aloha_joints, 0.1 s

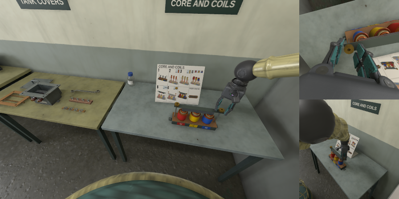R joints 147 42 22 118 -61 -56 72, 636 -303 164, 0 1 -100, 48 87 1, 39. Torso joints 478. Base. Camera 131 14 644, 72 13 -68, 18 -98 0
[2.558, 0.736, 0.386, 2.068, -1.057, -0.971, 1.250, 0.34, 0.478, 0.000, 0.000, 0.000]

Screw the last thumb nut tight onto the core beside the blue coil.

[2.522, 0.797, 0.457, 2.070, -1.115, -1.030, 0.820, 0.34, 0.478, 0.000, 0.000, 0.000]
